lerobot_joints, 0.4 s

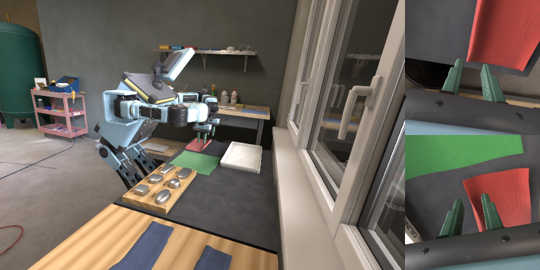R joints 124 10 -92 97 -90 88 1, 458 26 69, 0 0 -100, -100 6 0, 29. L joints 129 53 -99 117 90 -84 -30, 467 240 66, 0 1 -100, -100 7 0, 29. Torso joints 296. Base. Camera 785 -1138 488, -25 92 -30, 96 29 7
{"right_j1.pos": 124.1, "right_j2.pos": 9.9, "right_j3.pos": -92.3, "right_j4.pos": 97.2, "right_j5.pos": -90.0, "right_j6.pos": 87.8, "right_j7.pos": 0.8, "right_grip.pos": 26, "left_j1.pos": 129.4, "left_j2.pos": 53.0, "left_j3.pos": -99.4, "left_j4.pos": 117.2, "left_j5.pos": 90.3, "left_j6.pos": -84.4, "left_j7.pos": -30.2, "left_grip.pos": 27, "t1.pos": 295.9, "forward.pos": 0.0, "left.pos": 0.0, "turn_left.pos": 0.0}

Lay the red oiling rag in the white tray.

{"right_j1.pos": 122.3, "right_j2.pos": 10.7, "right_j3.pos": -93.8, "right_j4.pos": 97.5, "right_j5.pos": -92.0, "right_j6.pos": 86.1, "right_j7.pos": 0.3, "right_grip.pos": 26, "left_j1.pos": 128.1, "left_j2.pos": 52.5, "left_j3.pos": -101.6, "left_j4.pos": 116.6, "left_j5.pos": 88.2, "left_j6.pos": -81.9, "left_j7.pos": -30.2, "left_grip.pos": 26, "t1.pos": 297.9, "forward.pos": 0.0, "left.pos": 0.0, "turn_left.pos": 0.0}
